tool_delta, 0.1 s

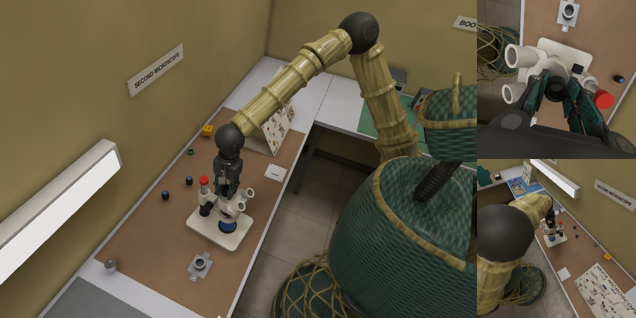R 15 777 598, 0 100 -1, -87 1 49, 35. Base. Camera 1020, 5 72 69, 100 -7 0

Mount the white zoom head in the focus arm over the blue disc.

R500499504501500500486 B500500500
